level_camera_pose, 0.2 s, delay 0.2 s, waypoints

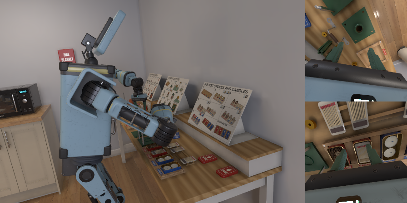R 4 519 1097, 0 100 0, 32 0 -95, 54. L -134 398 1466, 0 100 -1, -90 0 44, 67. Base. Camera 1386, -2 23 97, 99 10 0
R501630524500600500532500405054 L466600617500600499410500544067 B500500500

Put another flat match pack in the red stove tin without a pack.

R515631540500600499532499405054
